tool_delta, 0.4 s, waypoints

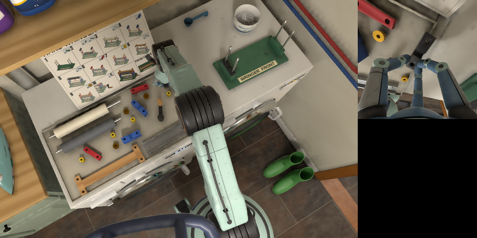R -49 1059 481, 0 100 1, 93 0 37, 9, tips 0 -25 145, 3 5 143, -4 5 144. Base. Camera 1125, 0 96 29, 100 0 0

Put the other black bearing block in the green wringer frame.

R486571438500499498506t500523487i477484480m524483478 B500500500
